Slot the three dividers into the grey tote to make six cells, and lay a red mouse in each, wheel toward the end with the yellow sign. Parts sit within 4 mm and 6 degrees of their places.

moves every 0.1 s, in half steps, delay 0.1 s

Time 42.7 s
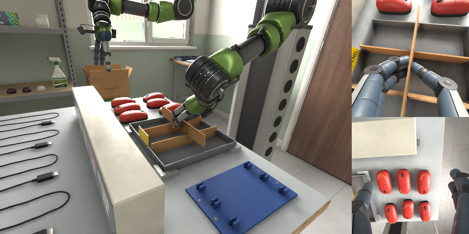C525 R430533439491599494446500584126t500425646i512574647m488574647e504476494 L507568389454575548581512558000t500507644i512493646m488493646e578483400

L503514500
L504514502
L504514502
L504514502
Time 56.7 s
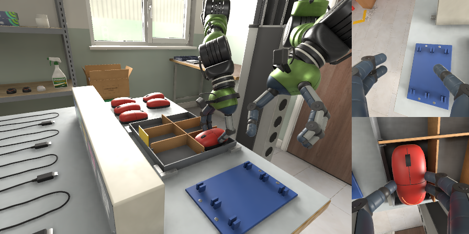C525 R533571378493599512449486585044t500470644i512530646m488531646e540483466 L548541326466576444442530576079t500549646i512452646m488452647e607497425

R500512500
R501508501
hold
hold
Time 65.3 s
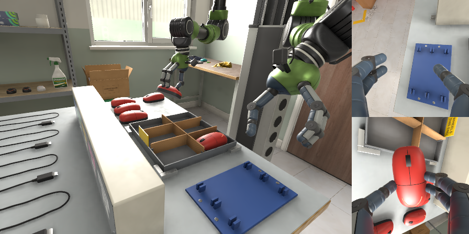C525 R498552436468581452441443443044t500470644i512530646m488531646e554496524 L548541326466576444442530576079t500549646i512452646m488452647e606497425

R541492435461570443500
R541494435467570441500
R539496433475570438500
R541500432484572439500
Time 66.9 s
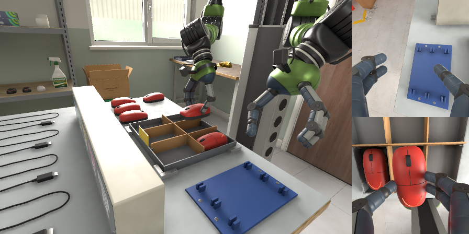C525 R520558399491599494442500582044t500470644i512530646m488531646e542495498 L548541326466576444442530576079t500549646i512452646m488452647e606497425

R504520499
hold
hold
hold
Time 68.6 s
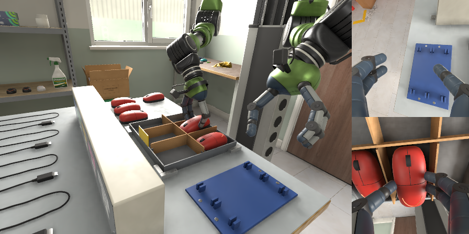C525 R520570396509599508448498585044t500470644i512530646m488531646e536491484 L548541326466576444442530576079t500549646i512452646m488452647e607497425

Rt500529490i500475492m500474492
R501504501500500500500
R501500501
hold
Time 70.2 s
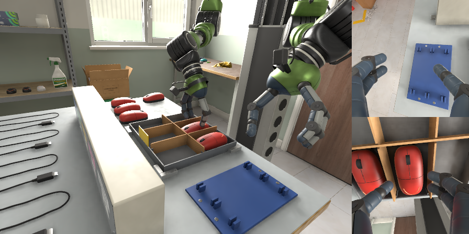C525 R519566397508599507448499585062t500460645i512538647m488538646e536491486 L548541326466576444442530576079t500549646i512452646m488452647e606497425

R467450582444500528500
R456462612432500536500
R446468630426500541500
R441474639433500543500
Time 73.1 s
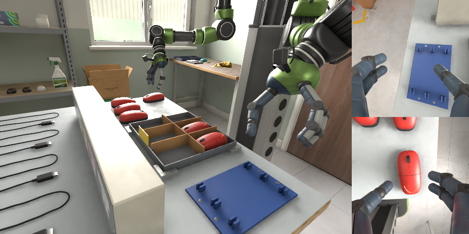C525 R476563483484599494443496582059t500462645i512537647m488538646e558496517 L548541326466576444442530576079t500549646i512452646m488452647e606497425

R499556501511500479500i500502500m500502500
R501546501t500505500i500495499m500496500
R503534503t500505500
R501524501t500505500i500495500m500495500
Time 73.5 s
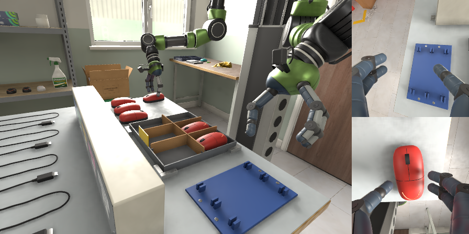C525 R475572483498600501442498582059t500461645i512538647m488537646e548497515 L548541326466576444442530576079t500549646i512452646m488452647e606497425

Rt500505500i500495500m500495500
Rt500505500i500496500m500495500
Rt500499500i500495500m500499500
R501502501t500505499m500496499
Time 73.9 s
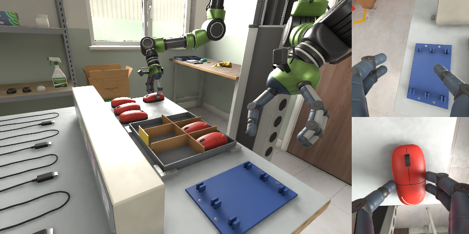C525 R475576483499600502442498582048t500466645i512530647m488532646e547497515 L548541326466576444442530576079t500549646i512452646m488452647e607497425

Rt500518495i500488497m500487497
Rt500529490i500480494m500479494
R501500501t500531488i500477492m500476493
R501492501t500531489i500476493m500476493
R501478501498500504500t500530489
R504450499494498514500
R510426493488500522500
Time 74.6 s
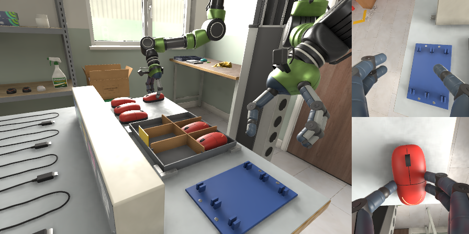C525 R475575483498600502442498582044t500470644i512530646m488531646e548497515 L548541326466576444442530576079t500549646i512452646m488452647e606497425

R522412474480500535500
R536414450475502540500
R550428421467500541500
R560442397460500537500
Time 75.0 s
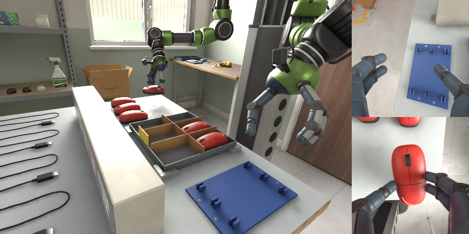C525 R477563480483598494443496582044t500470644i512530646m488531646e560496518 L548541326466576444442530576079t500549646i512452646m488452647e606497425

R565454382458500528500
R570464375458500517500
R570472372463500504500
R570482369472500493500
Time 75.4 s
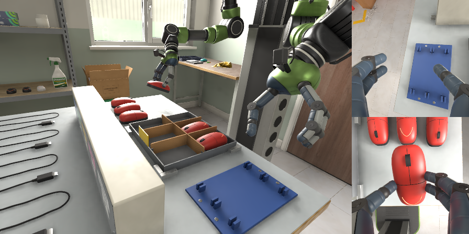C525 R486555462467591474443502582044t500470644i512530646m488531646e573493526 L548541326466576444442530576079t500549646i512452646m488452647e606497425

R570490367488500481500
R568498365502500473500
R567504367520500465500
R561508372532502464500
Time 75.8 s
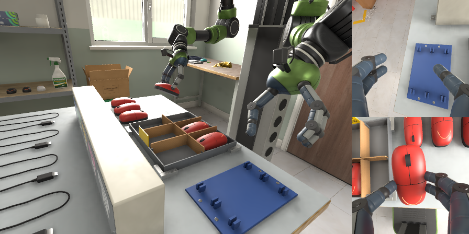C525 R497553442472590466444514582044t500470644i512530646m488531646e567493532 L548541326466576444442530576079t500549646i512452646m488452647e606497425

R555512383544502465500
R548516396548504466500
R538522418543502473500
R529530440536502480500
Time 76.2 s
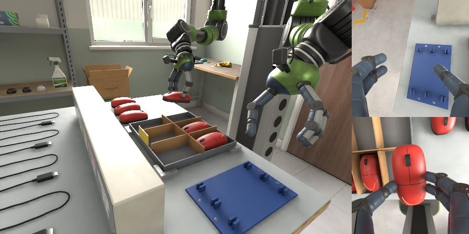C525 R506555424490598486447507585044t500470644i512530646m488531646e550497519 L548541326466576444442530576079t500549646i512452646m488452647e606497425

R520532465
R512530483
R504520496
R503512500501500499500
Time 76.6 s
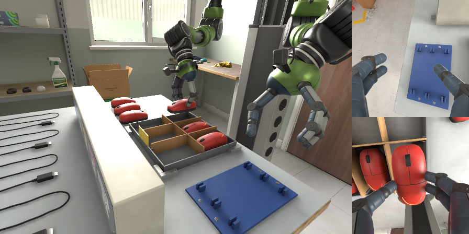C525 R510560416498600501448498586044t500470644i512530646m488531646e543496506 L548541326466576444442530576079t500549646i512452646m488452647e607497425

hold
hold
hold
hold
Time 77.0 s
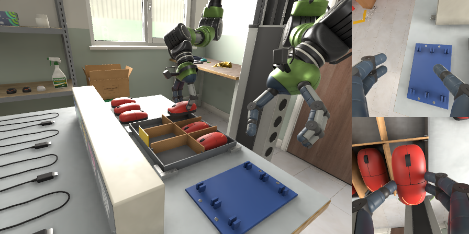C525 R510562416499600502448497586044t500470644i512530646m488531646e542496505 L548541326466576444442530576079t500549646i512452646m488452647e607497425

R500502503496500498500
R498508504494500497500
R497520506489500494500
R497528506485500492500
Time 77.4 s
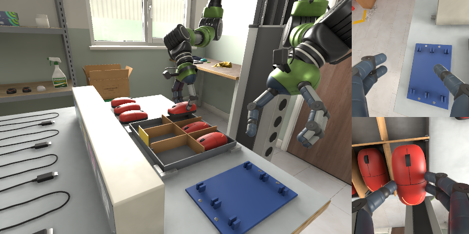C525 R510563416500600501448499586044t500470644i512530646m488531646e542496506 L548541326466576444442530576079t500549646i512452646m488452647e606497425

R497534506485502492500
R498534507488502492500
R498532504490500495500
R500528503494500497500t500529490i500475492m500475493
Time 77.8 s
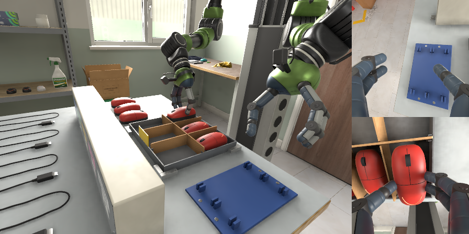C525 R509568416504600493449508586044t500470644i512530646m488531646e543496507 L548541326466576444442530576079t500549646i512452646m488452647e606497425

R501526501
R501522501
R501518501
R500512503
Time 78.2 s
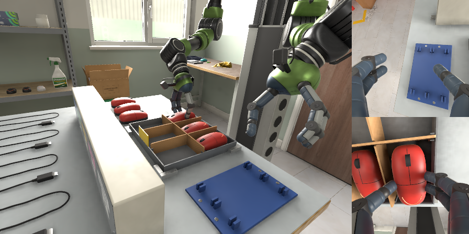C525 R509572416505600492449510585044t500470644i512530646m488531646e542496507 L548541326466576444442530576079t500549646i512452646m488452647e606497425

hold
hold
R501500501
hold
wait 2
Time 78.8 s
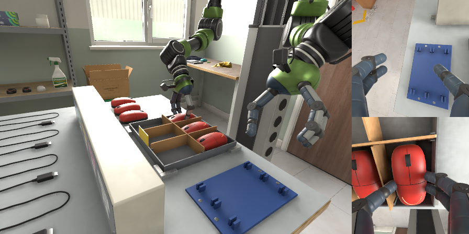C525 R509574416505600492449510585044t500470644i512530646m488531646e542496506 L548541326466576444442530576079t500549646i512452646m488452647e606497425

Rt500515496i500487497m500487497
R501496501t500500501i500499500m500499500
R501494501t500499500i500501500m500501500
R501492501t500498500i500503500m500503500
R500492503t500498499i500503500
R500490503t500498500i500504500
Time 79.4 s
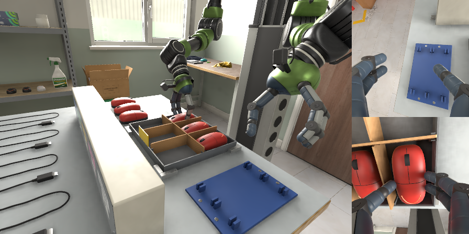C525 R509573416505600491449510585047t500468645i512531646m488532646e542496506 L548541326466576444442530576079t500549646i512452646m488452647e606497425

R500482503t500498500m500502500
R500472503t500496501i500505500m500504500
R498454504497494503500t500492501i500508500m500508500
R497442506491486508500t500492501
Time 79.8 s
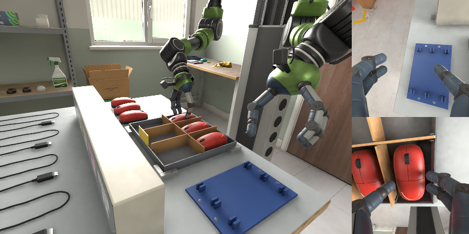C525 R509571416505600491449510585053t500465645i512535646m488535646e543496507 L548541326466576444442530576079t500549646i512452646m488452647e606497425

R488442508482470519500
R481452512473454530500
R475466518467438538500
R471476519464428547500
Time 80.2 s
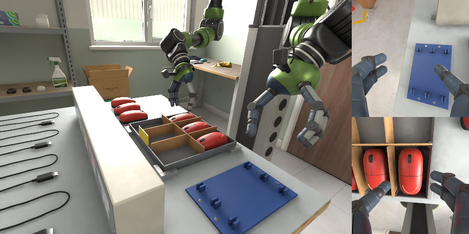C525 R508563417500599486441511580067t500457646i512541646m488541646e545497511 L548541326466576444442530576079t500549646i512452646m488452647e606497425

R468482519470424553500
R467484517474422557500
R467484517481422562500
R465486519488422563500
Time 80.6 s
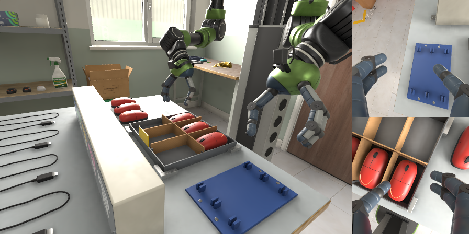C525 R502559419483592464411501546068t500457646i512542646m488541646e548497515 L548541326466576444442530576079t500549646i512452646m488452647e606497425

R463486518498422565500
R463488518505422567500
R461490517513422564500
R461490517519424564500
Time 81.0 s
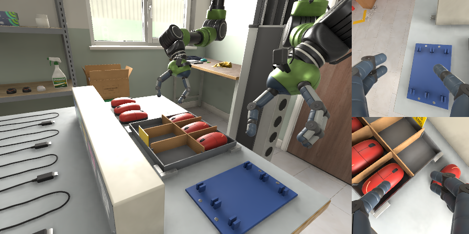C525 R497557421472583451404474511068t500457646i512542646m488542646e549497517 L548541326466576444442530576079t500549646i512452646m488452647e606497425

R458492517528424562500
R458494517535426561500
R458496517540426558500
R458498517543426555500
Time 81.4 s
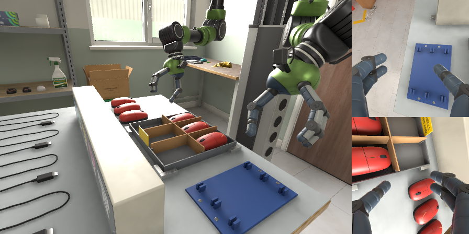C525 R490556424466577446422445469068t500457646i512542646m488542646e548497516 L548541326466576444442530576079t500549646i512452646m488452647e606497425

R460498516548426551500
R458500517549424547500
R458502517552424544500
R457504515551422543500
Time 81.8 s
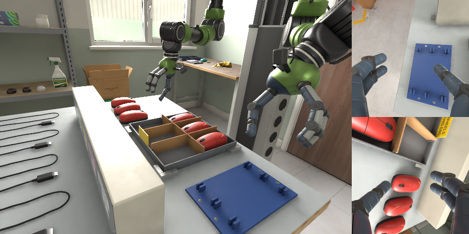C525 R483556426465579451467440427068t500457646i512542646m488542646e546497512 L548541326466576444442530576079t500549646i512452646m488452647e606497425

R458508517551422540500
R457508515550420539500
R458508517548422537500
R463508516544424536500
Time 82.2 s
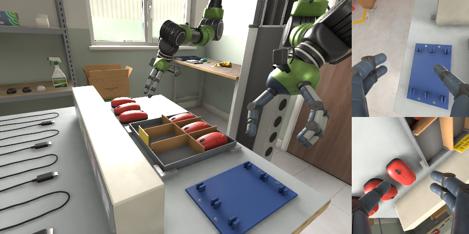C525 R476557429466584458514460409068t500457646i512542646m488542646e544496509 L548541326466576444442530576079t500549646i512452646m488452647e606497425

R468508513534438528500
R477506510525452521500
R486504508515472513500
R494500505
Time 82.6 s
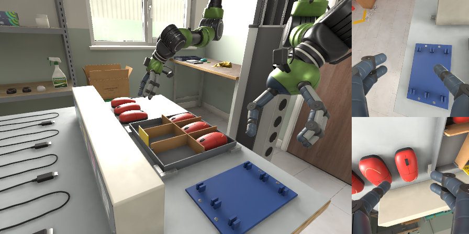C525 R470558431467587463551484416068t500457646i512542646m488542646e544496509 L548541326466576444442530576079t500549646i512452646m488452647e606497425

hold
hold
hold
R501498501500500500500
hold
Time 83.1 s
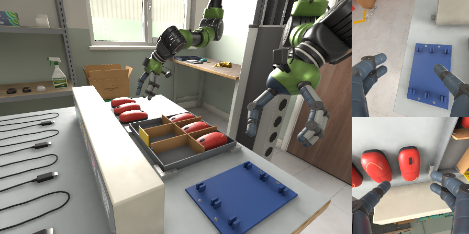C525 R469559431466587464557488418068t500457646i512542646m488542646e544497509 L548541326466576444442530576079t500549646i512452646m488452647e606497425

Re500508500 L501496501e499508499
Re501518501 Le499518499
Re501528501 Le500528497
Re503534503 Le499534496
Re501540501 Le499540496
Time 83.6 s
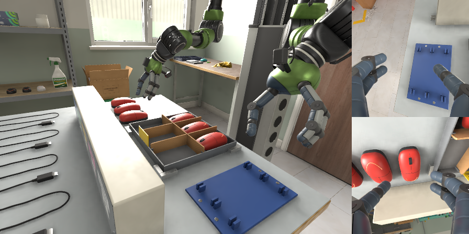C525 R469559431466587464557488418068t500457646i512542646m488542646e544499509 L548541326466576444442530576079t500549646i512452646m488452647e606499425

Re501546501 Le497546494
Re501552501 Le497552491
Re500556500 Le496556490
Re499558499 Le495558488
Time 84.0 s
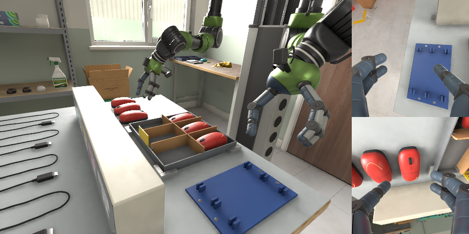C525 R469559431466587464557488418068t500457646i512542646m488542646e544505510 L548541326466576444442530576079t500549646i512452646m488452647e606505424

Re497558497 Le496558487
Re497558497 Le495558486
Re497558494 Le493558484
Re496554493 Le493556484
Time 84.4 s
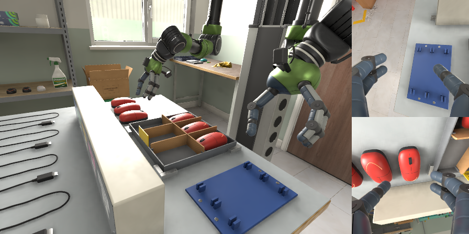C525 R469559431466587464557488418068t500457646i512542646m488542646e544514510 L548541326466576444442530576079t500549646i512452646m488452647e606514422

Re496550493 Le493550484
Re496542493 Le495544486
Re497536494 L501500501e496536487
R501500501 Le496528490
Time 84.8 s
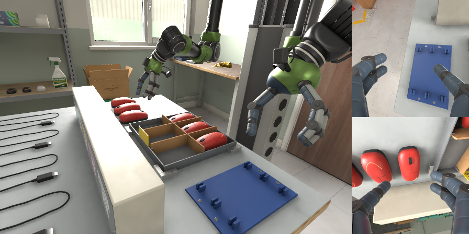C525 R469559431466587464557488418068t500457646i512542646m488542646e544522509 L548541326466576444442530576079t500549646i512452646m488452647e605523420

hold
hold
hold
hold
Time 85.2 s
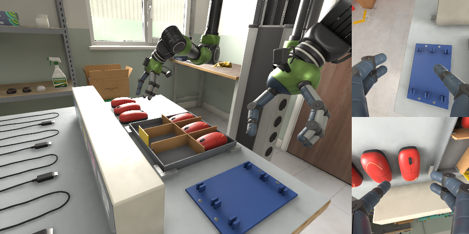C525 R469559431466587464557488418068t500457646i512542646m488542646e543526508 L548541326466576444442530576079t500549646i512452646m488452647e604526419

R496506498504500496500t500504500i500496500m500497500
R489512491510500488500t500506499i500495500m500495500
R478524479522500477500t500503500i500497500m500497500
R469532469532500467500t500507499i500494500m500494500
R460540463540500460500t500499500i500500501m500500501
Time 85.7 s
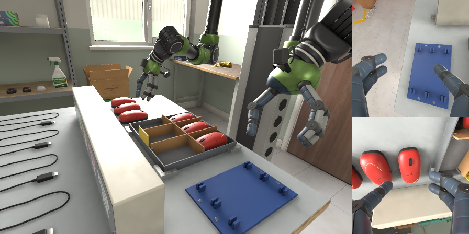C525 R469560430469589467556489418061t500461645i512538646m488539646e540525504 L548541326466576444442530576079t500549646i512452646m488452647e604526419

R458542460541500456500t500499500i500501500
R463544463537500460500i500502500m500502500
R471542472532500467500
R482542484521500478500
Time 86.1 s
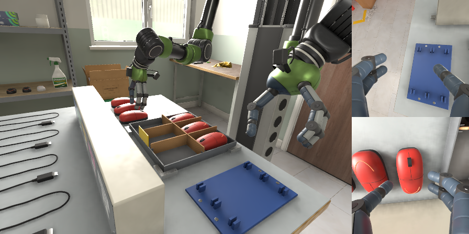C525 R462568424492599489554495416060t500461645i512538647m488538647e527519486 L548541326466576444442530576079t500549646i512452646m488452647e604526419

R490540493t500504500i500496500m500496500
R497534500t500505500i500495500m500495500
R499524501501500499500i500495500m500495500
R500514503t500505500i500495500m500495500
